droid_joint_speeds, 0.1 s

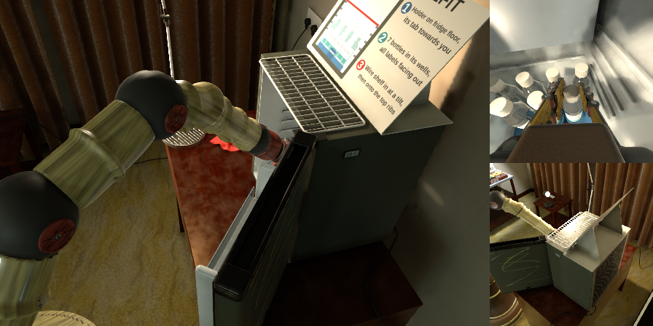R joints -19 38 29 70 88 -36 -55, 877 115 991, 73 -37 -58, -47 -88 -2, 31. Torso joints 269. Base. Camera 193 -358 1780, 45 57 -69, 81 -59 5

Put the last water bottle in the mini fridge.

[0.00, -0.01, 0.01, 0.01, 0.00, 0.00, 0.01, 0.64, 0.000, 0.000, 0.000, 0.00]
